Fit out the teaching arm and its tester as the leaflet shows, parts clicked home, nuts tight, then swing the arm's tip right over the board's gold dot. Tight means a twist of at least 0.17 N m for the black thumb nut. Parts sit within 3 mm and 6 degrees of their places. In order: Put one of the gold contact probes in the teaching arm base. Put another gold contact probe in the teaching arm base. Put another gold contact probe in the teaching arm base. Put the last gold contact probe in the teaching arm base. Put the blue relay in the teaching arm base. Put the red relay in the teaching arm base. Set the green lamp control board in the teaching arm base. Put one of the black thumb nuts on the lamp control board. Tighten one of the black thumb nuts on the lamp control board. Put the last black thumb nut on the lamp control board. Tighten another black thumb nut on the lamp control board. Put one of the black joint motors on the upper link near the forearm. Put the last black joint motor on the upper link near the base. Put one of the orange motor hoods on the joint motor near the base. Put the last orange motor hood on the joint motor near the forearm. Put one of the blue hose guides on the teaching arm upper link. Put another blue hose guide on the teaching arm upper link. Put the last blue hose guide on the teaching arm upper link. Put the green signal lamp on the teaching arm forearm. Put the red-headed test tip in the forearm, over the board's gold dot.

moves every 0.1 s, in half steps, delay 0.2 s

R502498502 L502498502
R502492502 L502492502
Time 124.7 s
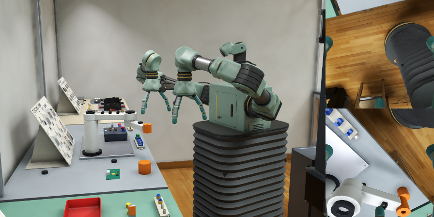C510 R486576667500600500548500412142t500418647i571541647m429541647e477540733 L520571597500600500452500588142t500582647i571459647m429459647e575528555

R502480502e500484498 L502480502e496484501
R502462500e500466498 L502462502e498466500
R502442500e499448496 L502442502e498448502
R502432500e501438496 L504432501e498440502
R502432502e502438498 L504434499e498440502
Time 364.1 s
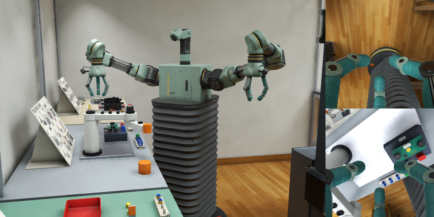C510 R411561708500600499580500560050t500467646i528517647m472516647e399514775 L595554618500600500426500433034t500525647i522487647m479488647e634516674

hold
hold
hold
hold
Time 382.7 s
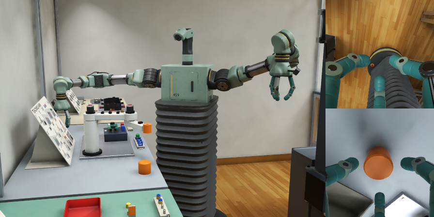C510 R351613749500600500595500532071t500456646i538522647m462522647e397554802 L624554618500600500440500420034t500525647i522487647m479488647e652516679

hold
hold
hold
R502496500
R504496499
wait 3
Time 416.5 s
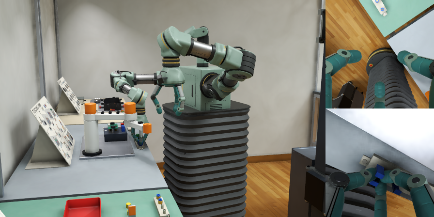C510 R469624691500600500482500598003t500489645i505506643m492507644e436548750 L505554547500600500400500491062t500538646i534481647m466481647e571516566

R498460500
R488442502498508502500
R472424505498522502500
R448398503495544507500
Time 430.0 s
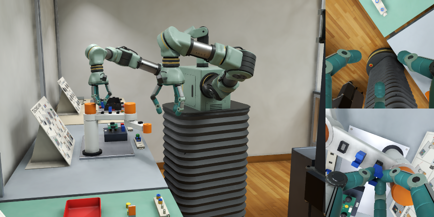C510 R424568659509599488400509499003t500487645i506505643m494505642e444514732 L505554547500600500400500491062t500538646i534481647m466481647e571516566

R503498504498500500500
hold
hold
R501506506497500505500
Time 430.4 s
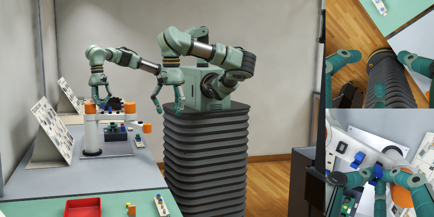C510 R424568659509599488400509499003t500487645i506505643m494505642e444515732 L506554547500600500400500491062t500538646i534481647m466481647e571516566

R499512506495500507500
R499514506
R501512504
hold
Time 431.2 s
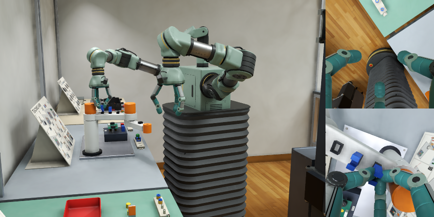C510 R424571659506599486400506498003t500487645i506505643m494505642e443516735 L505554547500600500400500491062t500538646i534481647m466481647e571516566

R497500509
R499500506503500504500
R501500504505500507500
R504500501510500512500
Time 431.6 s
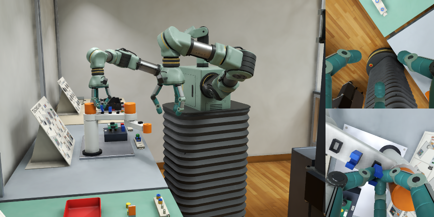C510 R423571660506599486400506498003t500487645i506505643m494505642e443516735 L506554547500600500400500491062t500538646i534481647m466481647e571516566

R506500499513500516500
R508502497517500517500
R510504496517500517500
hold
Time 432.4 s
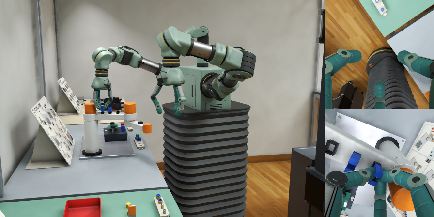C510 R424572659494600497400494498003t500486645i506505643m494504642e446512729 L505554547500600500400500491062t500538646i534481647m466481647e571516566

hold
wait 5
R503506504
R503514504
R503522504
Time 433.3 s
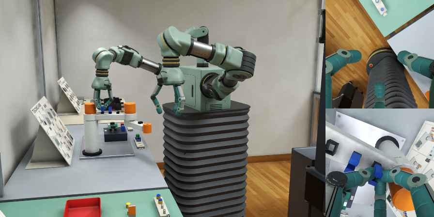C510 R424572659493600498400493498003t500487645i506505643m494504642e446512729 L505554547500600500400500491062t500538646i534481647m466481647e571516566

R503526504
hold
Rm507494496
R499514504
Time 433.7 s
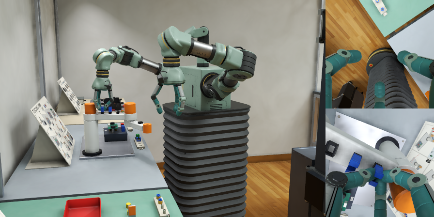C510 R425573659493600497400493498002t500488644i506505643m494505642e446513729 L506554547500600500400500491062t500538646i534481647m466481647e571516566

R499506504
R499498504
R501492504
R501492504
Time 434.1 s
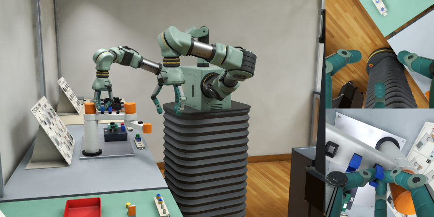C510 R425573659493600497400493498002t500488643i506506643m494506642e446513729 L506554547500600500400500491062t500538646i534481647m466481647e570516566

R503492504
hold
hold
Rt500508496i493495495m506495496
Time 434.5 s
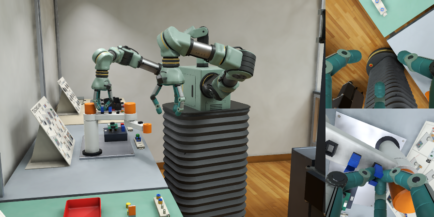C510 R424573659493600498400493498003t500487645i506505643m494505642e446512729 L505554547500600500400500491062t500538646i534481647m466481647e571516566

Rt500502499i500499500m499499500
R503496504t500495501i508503503m491504503
Rt500493502i511505504m488505504
Rt500494502i511505503m488505504
Rm494503502
Rt500499500i503501500
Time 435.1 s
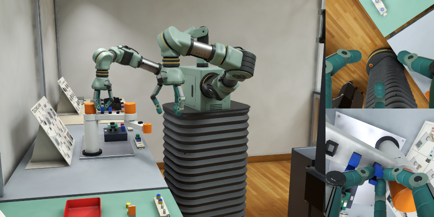C510 R424573659493600498400493498014t500483646i512507645m488508645e446512729 L505554547500600500400500491062t500538646i534481647m466481647e571516566

hold
R503494504
R503486504
R503474504
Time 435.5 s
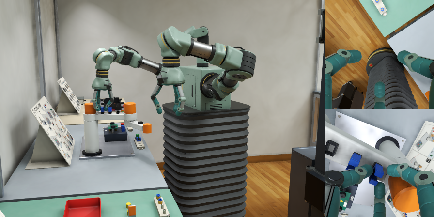C510 R424573659493600498400493498025t500480647i518510646m482510647e446512729 L505554547500600500400500491062t500538646i534481647m466481647e571516566

R503462504
R508452509500504500500t500497500i502501500m498501500
R516444520500512498500
R534456543498528498500
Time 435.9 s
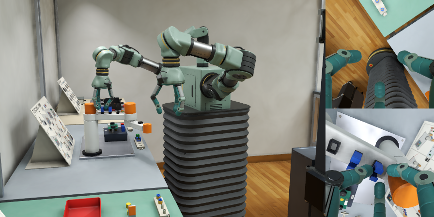C510 R424570659493600498400493498025t500480646i518510646m482510647e447511729 L505554547500600500400500491062t500538646i534481647m466481647e571516566

R555484572497550496500
R573522597497570496500e474514600
R586556615497584494500
R591582620497590494500
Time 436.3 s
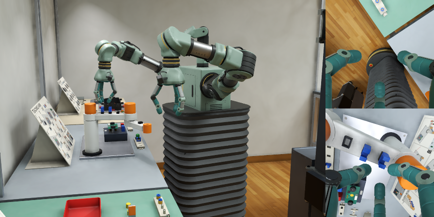C510 R428563663494600498401494510030t500477646i520511646m480511647e448506734 L506555547500600500400500491062t500538646i534481647m466481647e571516566

R591598620497590492500
R589608617497590494500
R586616613499588494500
R584622610499584494500
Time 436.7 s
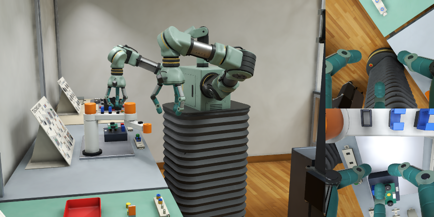C510 R442574681495600499415497553030t500477646i520511646m480511647e442513753 L505554547500600500400500491062t500538646i534481647m466481647e571516566

R581626606499582494500
R576628599499576494500
R568630590501568496500
R555616572501554496500
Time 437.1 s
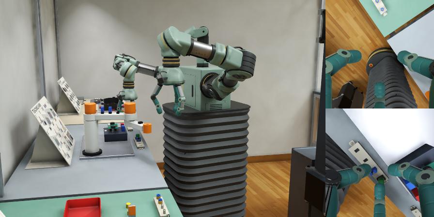C510 R455593698497600499448499585030t500477646i520511646m480511647e439526766 L506554547500600500400500491062t500538646i534481647m466481647e571516566

R537594549502536498500
R521562527500520498500
R510534512
R505514507500504500500
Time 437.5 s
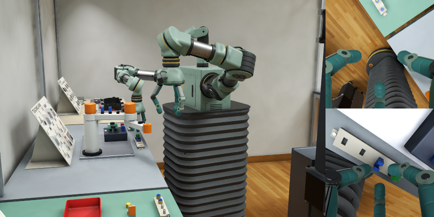C510 R464612710499600500477500597030t500477646i520511646m480511647e438542774 L505554547500600500400500491062t500538646i534481647m466481647e571516566

hold
hold
hold
hold
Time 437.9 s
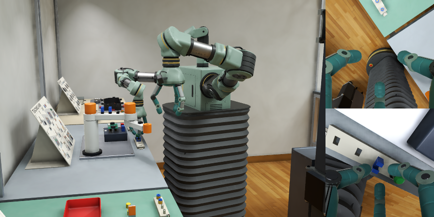C510 R465617711500600500481500598030t500477646i520511646m480511647e438545775 L505554547500600500400500491062t500538646i534481647m466481647e571516566

hold
R500498500
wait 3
R500498502
hold
hold
R500510502t500501500i499499500m502499499
R500524502t500505498i493496497m508496496
R500536502t500501499i499499499m502499499
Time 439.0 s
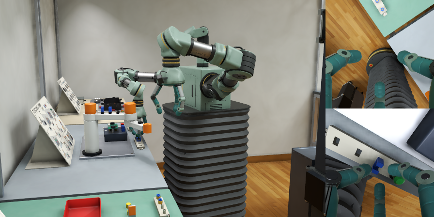C510 R465617711500600500482500598030t500477646i520511646m480511647e438545775 L505554547500600500400500491062t500538646i534481647m466481647e571516566

R500538502t500505498i494497497m507496497
R502528502t500508497i490495495m510494495
Rt500511496i487493494m513492494
hold
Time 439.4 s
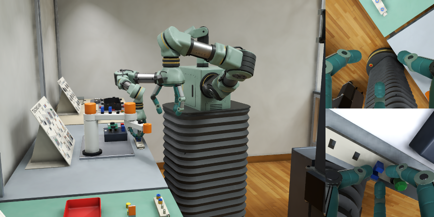C510 R464622711500600500482500598021t500480645i516509645m485509645e438548775 L505554547500600500400500491062t500538646i534481647m466481647e571516566

Rt500508497i494494497
Rt500509496m504495497
Ri497494498m504494497
Ri497493498
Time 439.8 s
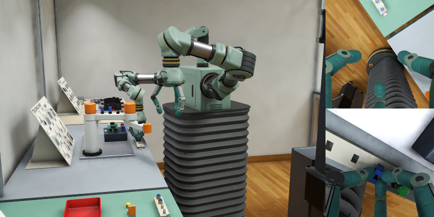C510 R465623711500600500482500598007t500484644i508507642m493506642e438549774 L506554547500600500400500491062t500538646i534481647m466481647e571516566

hold
hold
R501494504t500509496i497492497m503493497
R501486504
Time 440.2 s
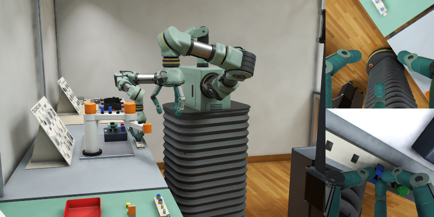C510 R465623711500600500482500598007t500484644i508507642m493506642e438549774 L506554547500600500400500491062t500538646i534481647m466481647e571516566

R500476502
R500462500500502500500
R491444497498508500500t500511496i497492497m503493498
R478426490498518500500
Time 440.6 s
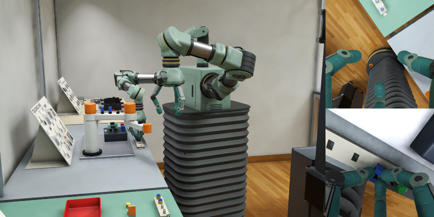C510 R464621711500600500482500598007t500484644i508506642m493505642e438549775 L505554547500600500400500491062t500538646i534481647m466481647e571516566

R455402475496538503500
R434382458494558503500t500509495i493495495m506495495
R423370442492576503500
R423366428490588504500
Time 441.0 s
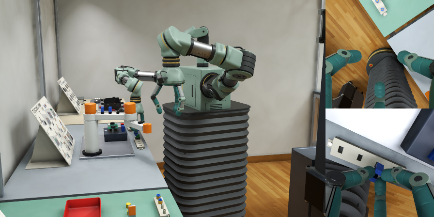C510 R460610709499600499494501600007t500483645i508506643m493505643e439542775 L506554547500600500400500491062t500538646i534481647m466481647e571516566

R431366414490598504500
R439366405488604502500
R451370393486610502500
R466374384484614501500
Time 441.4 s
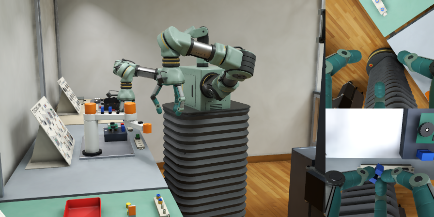C510 R448589697496600496540506592007t500484645i507506642m494506642e439532770 L505554547500600500400500491062t500538646i534481647m466481647e571516566

R484386373482618501500
R502400366482618499500
R519434373481608497500
R528466390483590497500
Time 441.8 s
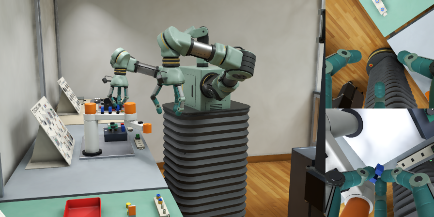C510 R442570678491599492585512551007t500484645i507506642m494506642e439523755 L505554547500600500400500491062t500538646i534481647m466481647e571516566

R527502422487562498500
R521522456492538499500
R511522482
R505514495t500509496i495494496m505494497
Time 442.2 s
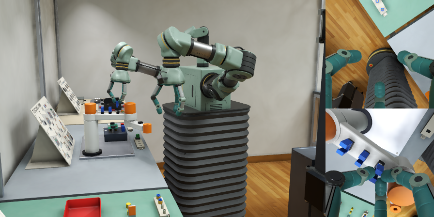C510 R445565661488599489599513506007t500484645i507506642m494506642e441520737 L506555547500600500400500491062t500538646i534481647m466481647e571516566

hold
R502500502
hold
hold
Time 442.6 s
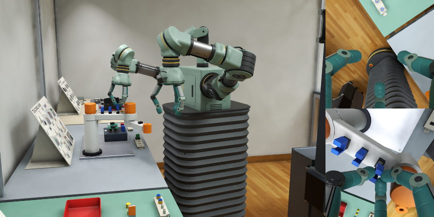C510 R446568659487598488599513500007t500484645i507506642m494506642e441523735 L505554547500600500400500491062t500538646i534481647m466481647e571516566

R503500504499498506500
R503502506500496510500
R501504506500496510500
R501506504
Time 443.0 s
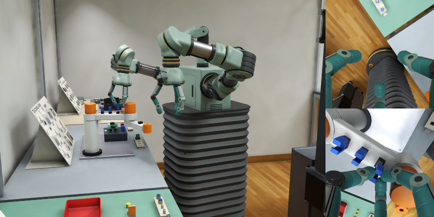C510 R446568659486598488599514501007t500484645i507506642m494506642e441523735 L505554547500600500400500491062t500538646i534481647m466481647e571516566

hold
R501504504
R503502506
R505500507
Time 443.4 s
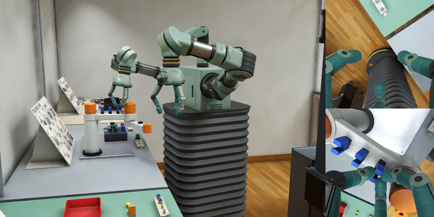C510 R446569659483598487598518502007t500484645i507506642m494506642e441523735 L506554547500600500400500491062t500538646i534481647m466481647e571516566

R505500507
R505500507
R505500505502500498500
R503502504505500495500
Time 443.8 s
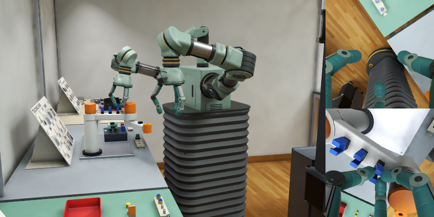C510 R446569660483598487598518502007t500484645i507506642m494506642e441523735 L506554547500600500400500491062t500538646i534481647m466481647e571516566

R500502500511500492500
R497504496514498489500i496493496m505493495
R497504494518500489500
R495504495518500489500
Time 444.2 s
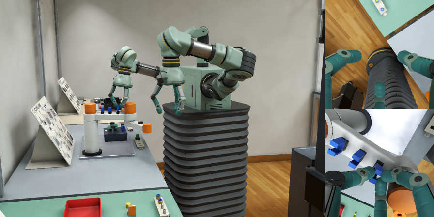C510 R447570660485598490599515503007t500484645i507506642m494506642e441522734 L506554547500600500400500491062t500538646i534481647m466481647e571516566

R497504496513500492500i495495497m504494497
hold
hold
hold
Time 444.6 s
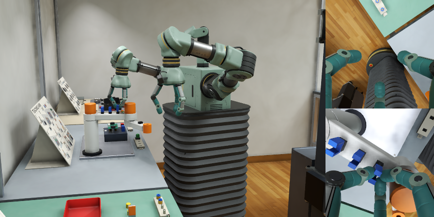C510 R446570659491600499599510504005t500484645i507505642m494504641e443521730 L506554547500600500400500491062t500538646i534481647m466481647e571516566

hold
hold
R498508502
R498516502
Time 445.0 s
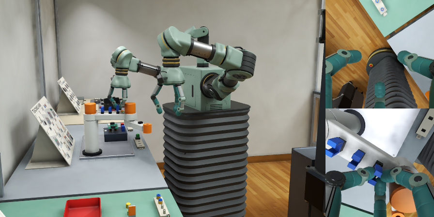C510 R446570659491600500600509504005t500485644i507505641m494504641e443520729 L506554547500600500400500491062t500538646i534481647m466481647e571516566

R498524502
R498528502t500508497i494495497m506496497
R501526504
hold
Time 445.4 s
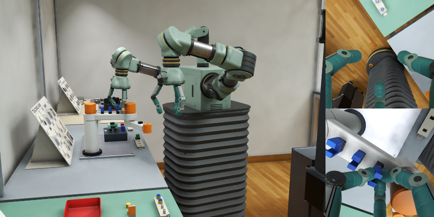C510 R446572659490600499599510504003t500487643i507505641m495504641e443521729 L506554547500600500400500491062t500538646i534481647m466481647e571516566

R503518504
R503510504
R503502504
R503494506
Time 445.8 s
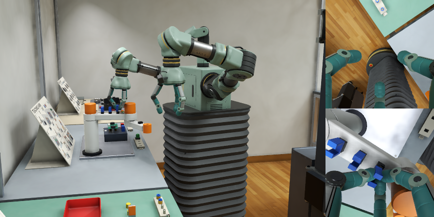C510 R446572659490599499599511504002t500487643i507505642m495504641e443521729 L506554547500600500400500491062t500538646i534481647m466481647e570516566

hold
hold
Rt500507497
hold
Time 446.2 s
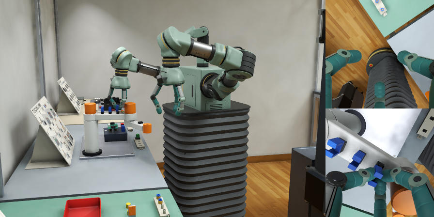C510 R446571659491600500599509504003t500487644i507505642m495504642e443521729 L505555547500600500400500491062t500538646i534481647m466481647e570516566

hold
hold
R500496502
R500494502
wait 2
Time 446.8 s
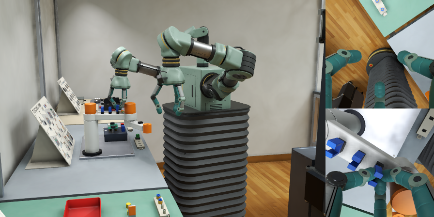C510 R446571659491600500600509504003t500487644i507505642m495504642e443521729 L505554547500600500400500491062t500538646i534481647m466481647e571516566

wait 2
R503490504
R503482504498500500500
R503476506489500508500
R503474508480500514500
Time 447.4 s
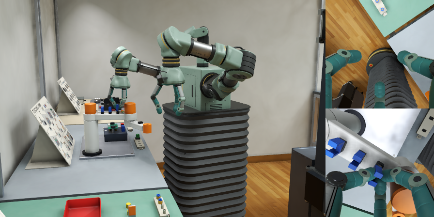C510 R446571659491600500600509504003t500487644i507505642m495504642e443520729 L505554547500600500400500491062t500538646i534481647m466481647e571516566

R504482510476500516500
R504490510482500511500
R503496506489500506500
R503498504494500503500
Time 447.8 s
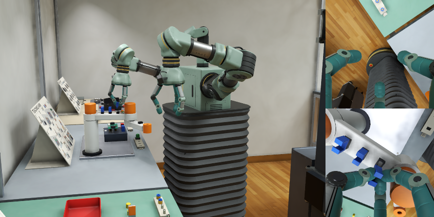C510 R446567659486599492599514503003t500487644i507505642m495504642e442520733 L506554547500600500400500491062t500538646i534481647m466481647e571516566

hold
hold
hold
hold
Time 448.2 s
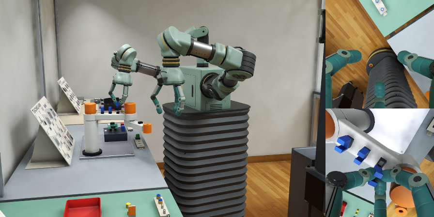C510 R446567659483598487598517503003t500487644i507505642m495504642e441521735 L505554547500600500400500491062t500538646i534481647m466481647e571516566

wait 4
R501508504509500484500
R498518502516500473500
R498522502516500473500
R498518502511500482500
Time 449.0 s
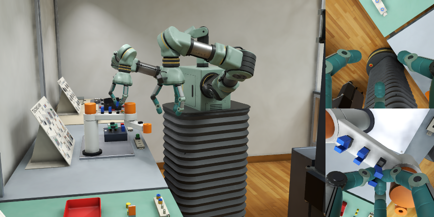C510 R446567660484598488599516503003t500487644i507505642m495504642e441521735 L506554547500600500400500491062t500538646i534481647m466481647e571516566

hold
R503504504
hold
R505500505
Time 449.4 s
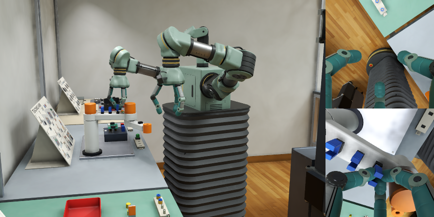C510 R446571660496600495600504503003t500487644i507505642m495504642e441523732 L505555547500600500400500491062t500538646i534481647m466481647e571516566

R505498507
R505498507
R503500506502500498500
R503500504505500495500
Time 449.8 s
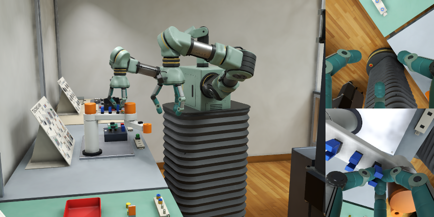C510 R447571660496600496600504503003t500487644i507505642m495504642e441523732 L506554547500600500400500491062t500538646i534481647m466481647e571516566

R500500502511500492500
R500502500514500489500
R498504498516500489500
R497504496516500489500
